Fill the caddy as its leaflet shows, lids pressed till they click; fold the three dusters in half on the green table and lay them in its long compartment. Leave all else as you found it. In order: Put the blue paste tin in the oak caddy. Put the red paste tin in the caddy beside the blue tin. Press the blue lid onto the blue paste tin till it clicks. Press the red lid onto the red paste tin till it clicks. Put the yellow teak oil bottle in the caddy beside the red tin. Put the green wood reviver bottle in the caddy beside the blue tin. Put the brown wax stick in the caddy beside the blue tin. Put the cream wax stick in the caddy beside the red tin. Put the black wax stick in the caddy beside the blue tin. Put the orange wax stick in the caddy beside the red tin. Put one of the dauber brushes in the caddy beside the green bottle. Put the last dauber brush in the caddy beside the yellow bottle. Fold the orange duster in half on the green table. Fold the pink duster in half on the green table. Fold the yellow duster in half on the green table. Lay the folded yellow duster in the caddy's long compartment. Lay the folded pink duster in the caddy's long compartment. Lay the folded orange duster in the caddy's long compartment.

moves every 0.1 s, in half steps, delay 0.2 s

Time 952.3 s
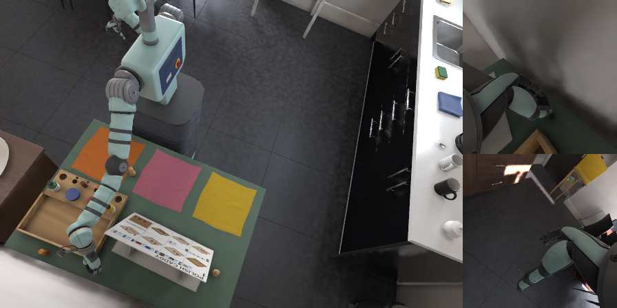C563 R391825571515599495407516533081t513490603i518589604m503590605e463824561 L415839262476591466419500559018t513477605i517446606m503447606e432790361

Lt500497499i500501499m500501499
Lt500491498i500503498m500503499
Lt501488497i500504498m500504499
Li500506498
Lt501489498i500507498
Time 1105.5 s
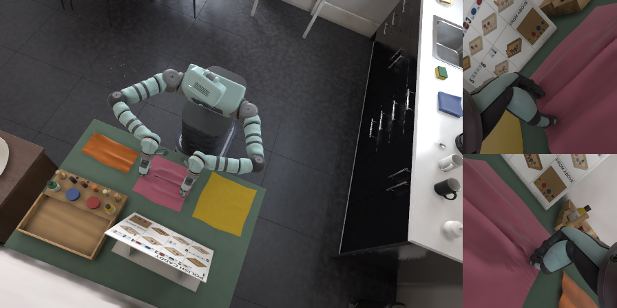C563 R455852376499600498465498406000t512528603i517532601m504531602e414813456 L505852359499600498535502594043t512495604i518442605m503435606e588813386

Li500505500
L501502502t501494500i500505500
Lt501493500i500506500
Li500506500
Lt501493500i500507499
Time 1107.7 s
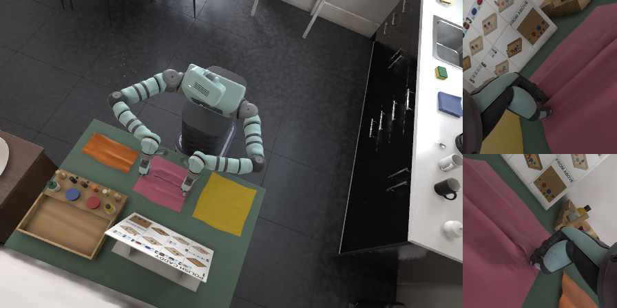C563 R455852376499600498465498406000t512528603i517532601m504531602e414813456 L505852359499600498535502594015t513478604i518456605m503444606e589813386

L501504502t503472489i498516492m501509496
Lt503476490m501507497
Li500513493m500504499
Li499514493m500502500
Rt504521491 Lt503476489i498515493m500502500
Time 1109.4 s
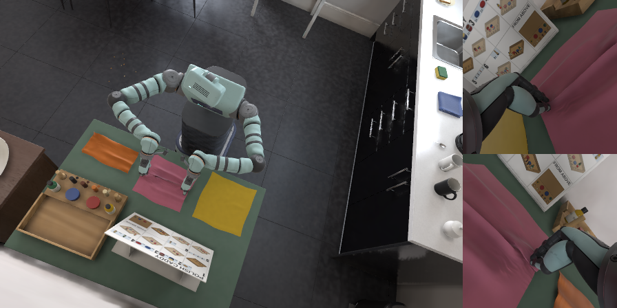C563 R455849376499600498465498406000t512528603i517532602m504532602e414812456 L505849359499600498535502594000t513471604i518460605m504457603e589811386

R501492502i499491495m500499499
Ri499493496m500502499 L501496502
Ri499492495
Rt503516494i499493496m500502500
R501498504t502511495i500498498m500504501
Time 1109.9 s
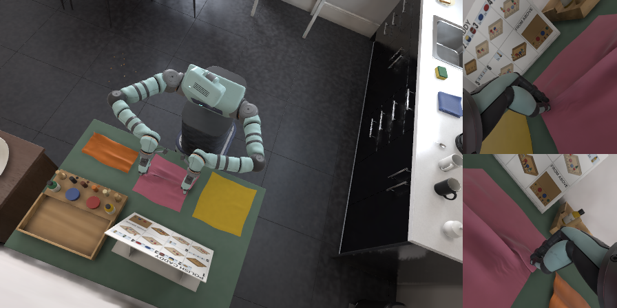C563 R455847376499600498465498406000t512529603i517534602m504533602e414810456 L505846359499600498535502594000t513471604i518460605m504457603e588809387

R502498506498500501500t501500499i501510502m499513503
R505498509494500502500t500490501i502524504m499518503
R506498513492500503500t500488502i502520503m499519503
R507498514491500503500i500515501m500514501
R507498514491500503500
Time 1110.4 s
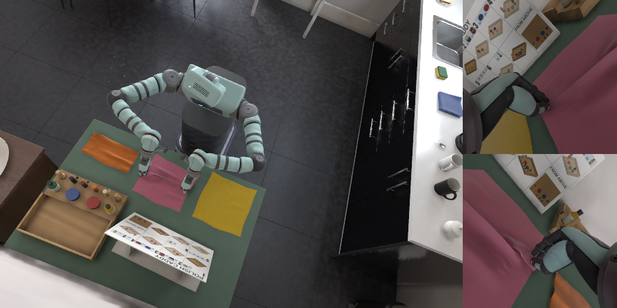C563 R455847377498600495465495406010t512526603i519550606m503549604e414810457 L505847359499600498535502594000t513471604i518460605m504457603e588809387

R506500513492500503500m500503500
R506502511492500503500
R504504507t501500500
R504508505t501501500i499499499
R501510504
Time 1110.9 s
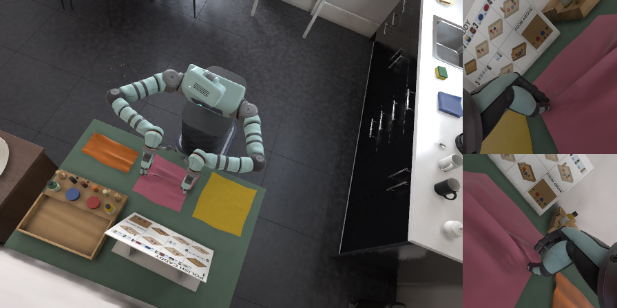C563 R456848380496599487465486407028t512519604i518559606m503559605e412811459 L505847359499600498535502594000t513471604i518460605m504457603e588809387

R501510502
R501508502
R500506500
R499502498
R501500497
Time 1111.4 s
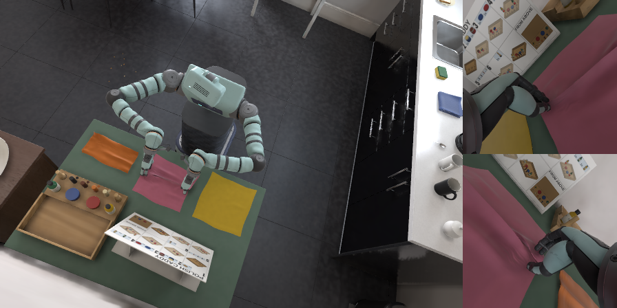C563 R456851380496599487465486407026t513520604i517558605m503559605e412813459 L505847359499600498535502594000t513471604i518460605m504457603e588809387

hold
Rt500502500m500499500
Rt501509498i500495499m500497499
Rt501516496i500491498m500495498
Ri500491498m500495499
Rt499493502i500505501m500502501
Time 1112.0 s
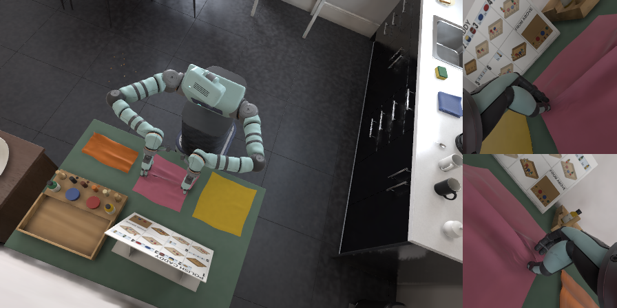C563 R456851379496599487465487407025t513521604i517558605m503558605e412813459 L505847359499600498535502594000t513471604i518460605m504457603e588809387

hold
Rm500504501
Rt500495501
hold
Rt501498500
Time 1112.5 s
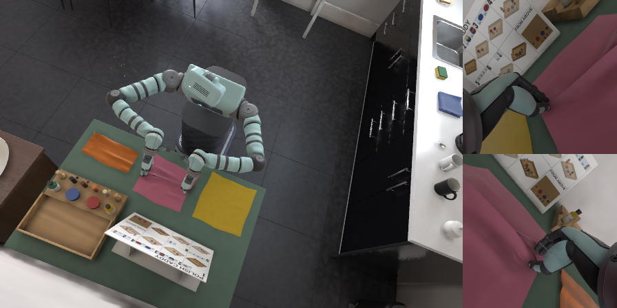C563 R456851379496599487465486407023t512522604i517558605m503558605e412813459 L505847359499600498535502594000t513471604i518460605m504457603e588809387

Rt500503500i500498500m500497500
Rt500505500i500496500m500495500
Rt500504500
Rt500504500i500496500m500495500
Rt500503500i500497500m500495500
Rt500503500i500496500m500495500
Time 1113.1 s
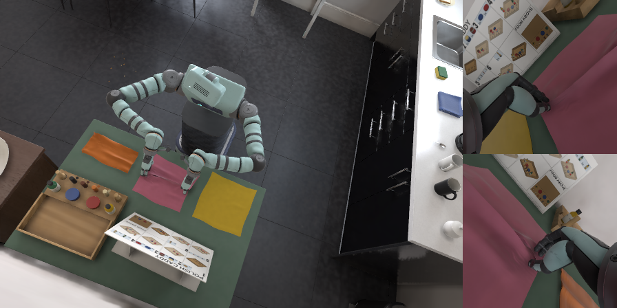C563 R456851379496599487465486407016t513525604i517555605m503554605e412813459 L505847359499600498535502594000t513471604i518460605m504457603e588809387

Rt500503500i500496500m500495500
Rt500504500i500496500m500495500
Ri500496500m500495500
Rt500504500i500496500m500495500
Rt500504500i500496500m500495500
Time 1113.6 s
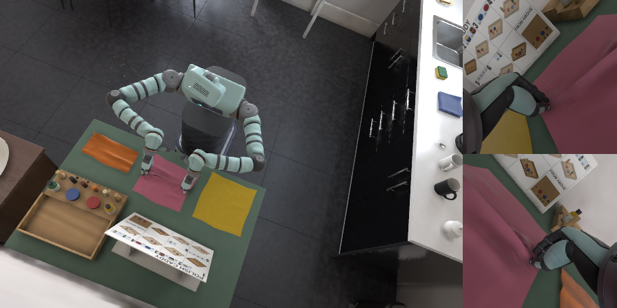C563 R456851379496599487465486407007t513529604i517550605m503547605e412813459 L505847359499600498535502594000t513471604i518460605m504457603e588809387

Rt500504500i500496500m500495500
Rt500504500i500496500m500495500
Rt500504501i500495500
Rt500505500i500495499
Rt500506499i500494498
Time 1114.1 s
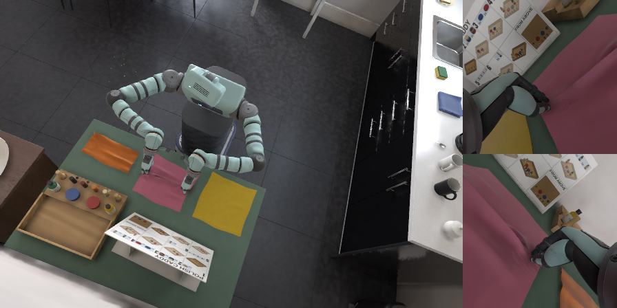C563 R456851379496599487465486407000t513534605i517544606m503540606e412813459 L505847359499600498535502594000t513471604i518460605m504457603e588809387

Rt501511497i500493498m501496498
Rt502521492i499487495m501492496
R501496502t503530486i497482491m501489493
R501494502502500499500t504530485i495481490
R501488502506500498500i495485492
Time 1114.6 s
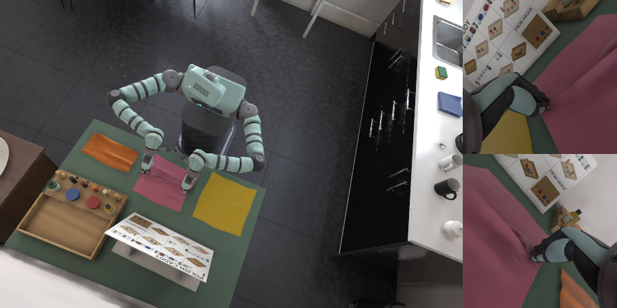C563 R456851379496599487465486407000t513540604i521540605m503538606e412813459 L505847359499600498535502594000t513471604i518460605m504457603e588809387

R501484502508500497500t504523488i496485492
R501484502508500497500
R503486501508500497500t505521488i497483491
R502486499508500497500m500497499
R500488500506500500500t501492502i499502501m499509504
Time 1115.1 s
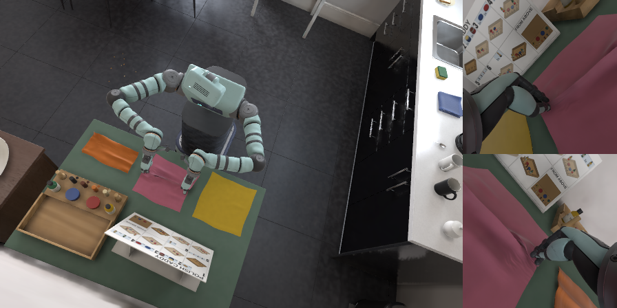C563 R456849379498600493465493406000t511545603i518540605m504532601e413811458 L505847359499600498535502594000t513471604i518460605m504457603e588809387

R501492502504500501500t501491503i500503500m499510503
R501494502502500499500t500492503
Rt500492502i501501499m498509504
hold
Ri501501500
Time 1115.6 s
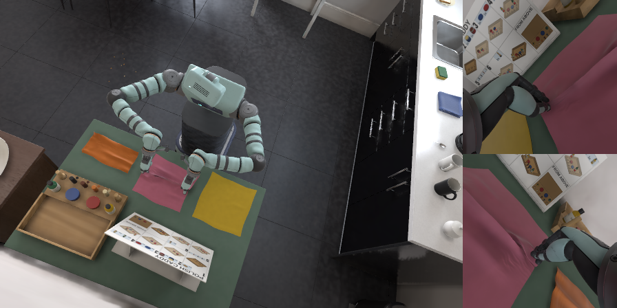C563 R456847379498600498465497406000t511544603i519542605m504534600e414810457 L505847359499600498535502594000t513471604i518460605m504457603e588809387

Rt499492502
Ri501502501m498509505
Rt498492502i501502501m497509505
hold
Rt498492501i501502500
hold
Ri501502501m497508505
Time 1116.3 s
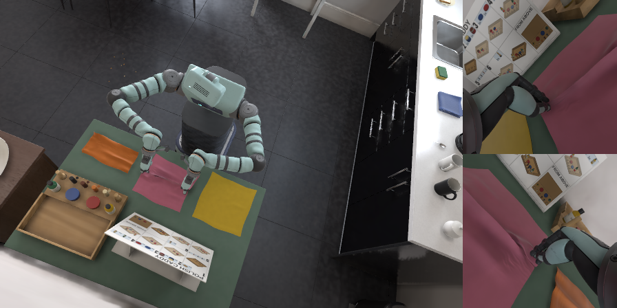C563 R456847379499600498465497406000t511544602i520542605m504534600e414810457 L505847359499600498535502594000t513471604i518460605m504457603e588809387

R503496501t497494501i502501501
Rt497484503i502510502m496516506
Rt496469504i502524503m496531507
R503496501502500499500t496463503i502528501m496536505
R504498499t499472500i499525499m500525500
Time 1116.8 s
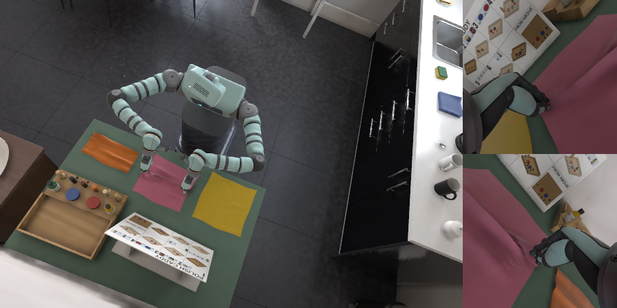C563 R456847379499600498465497406000t513543601i522543606m504535600e414810457 L505847359499600498535502594000t513471604i518460605m504457603e588809387

R502500499i498514498m502513499
R501500502t501494499i498508497
R501500502t501498500i498503498m502502500
Rt501500501
R503500501t501501501
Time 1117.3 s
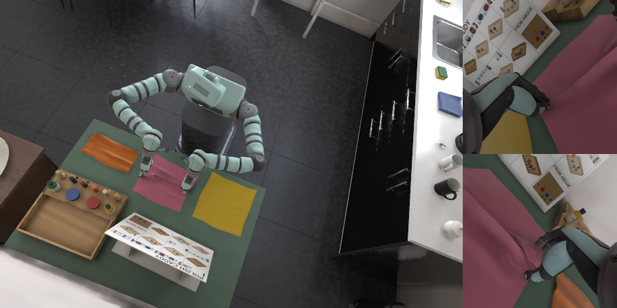C563 R457848379499600498465498406054t510505603i521572607m501573606e414810457 L505847359499600498535502594000t513471604i518460605m504457603e588809387

Rt502501501i499500500
R501498502i499500500
Rm501500500
Ri499499500
R501498504
hold
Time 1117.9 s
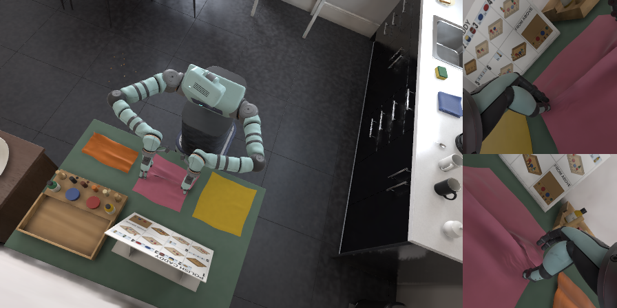C563 R457848378499600498465498406055t512506605i519573606m503573606e414810456 L505847359499600498535502594000t513471604i518460605m504457603e588809387

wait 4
R501498502
R501500502499500498500
R501506502
R501510502
R503508501
